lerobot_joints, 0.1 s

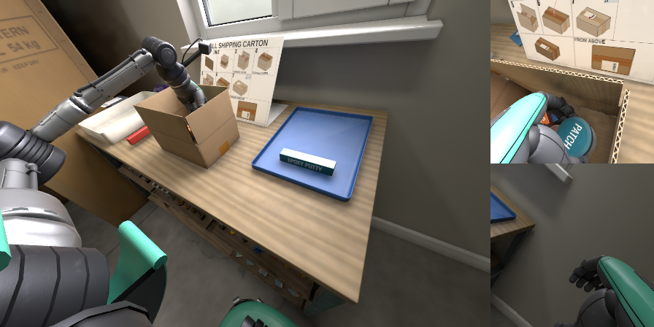R joints 52 63 -17 121 55 -72 28, 587 -271 132, 26 4 -96, 95 16 26, 61, tips 15 9 124, 21 85 125, 4 85 126, -12 85 122, -27 87 109. L joints 124 86 -94 99 81 -84 61, 527 464 109, -9 -33 -94, -68 -67 30, 51, tips 15 -13 124, 24 -79 125, 6 -80 125, -10 -42 56, -22 -41 51. Torso joints 120. Base. Head 34 31. Camera 204 51 372, 52 49 -70, 54 -82 -17
{"right_j1.pos": 51.9, "right_j2.pos": 62.5, "right_j3.pos": -16.7, "right_j4.pos": 120.8, "right_j5.pos": 54.5, "right_j6.pos": -72.4, "right_j7.pos": 28.0, "right_grip.pos": 64, "right_thumb_x.pos": 14.9, "right_thumb_y.pos": 8.9, "right_thumb_z.pos": 124.0, "right_index_x.pos": 20.5, "right_index_y.pos": 84.8, "right_index_z.pos": 125.0, "right_middle_x.pos": 3.7, "right_middle_y.pos": 85.2, "right_middle_z.pos": 125.7, "right_ring_x.pos": -12.4, "right_ring_y.pos": 84.7, "right_ring_z.pos": 121.6, "right_little_x.pos": -27.3, "right_little_y.pos": 87.0, "right_little_z.pos": 109.2, "left_j1.pos": 123.9, "left_j2.pos": 86.1, "left_j3.pos": -94.4, "left_j4.pos": 98.5, "left_j5.pos": 81.0, "left_j6.pos": -83.9, "left_j7.pos": 61.2, "left_grip.pos": 53, "left_thumb_x.pos": 14.8, "left_thumb_y.pos": -13.3, "left_thumb_z.pos": 124.4, "left_index_x.pos": 23.9, "left_index_y.pos": -78.8, "left_index_z.pos": 125.3, "left_middle_x.pos": 6.0, "left_middle_y.pos": -79.8, "left_middle_z.pos": 125.3, "left_ring_x.pos": -10.0, "left_ring_y.pos": -42.3, "left_ring_z.pos": 56.0, "left_little_x.pos": -21.8, "left_little_y.pos": -41.4, "left_little_z.pos": 50.9, "t1.pos": 120.3, "forward.pos": 0.0, "left.pos": 0.0, "turn_left.pos": 0.0, "pan.pos": 34.5, "tilt.pos": 30.7}

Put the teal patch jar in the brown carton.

{"right_j1.pos": 51.7, "right_j2.pos": 62.6, "right_j3.pos": -16.6, "right_j4.pos": 120.8, "right_j5.pos": 54.5, "right_j6.pos": -72.3, "right_j7.pos": 28.1, "right_grip.pos": 63, "right_thumb_x.pos": 14.9, "right_thumb_y.pos": 9.0, "right_thumb_z.pos": 124.0, "right_index_x.pos": 20.8, "right_index_y.pos": 85.3, "right_index_z.pos": 125.1, "right_middle_x.pos": 3.7, "right_middle_y.pos": 85.0, "right_middle_z.pos": 125.7, "right_ring_x.pos": -12.4, "right_ring_y.pos": 84.1, "right_ring_z.pos": 121.6, "right_little_x.pos": -27.2, "right_little_y.pos": 87.0, "right_little_z.pos": 109.2, "left_j1.pos": 119.4, "left_j2.pos": 87.6, "left_j3.pos": -96.3, "left_j4.pos": 100.2, "left_j5.pos": 79.4, "left_j6.pos": -77.8, "left_j7.pos": 62.6, "left_grip.pos": 38, "left_thumb_x.pos": 15.4, "left_thumb_y.pos": -30.2, "left_thumb_z.pos": 122.0, "left_index_x.pos": 23.4, "left_index_y.pos": -70.2, "left_index_z.pos": 124.3, "left_middle_x.pos": 5.6, "left_middle_y.pos": -69.5, "left_middle_z.pos": 123.1, "left_ring_x.pos": -10.1, "left_ring_y.pos": -42.5, "left_ring_z.pos": 56.0, "left_little_x.pos": -21.1, "left_little_y.pos": -40.6, "left_little_z.pos": 51.4, "t1.pos": 120.4, "forward.pos": -0.2, "left.pos": 0.0, "turn_left.pos": 0.0, "pan.pos": 34.4, "tilt.pos": 30.7}
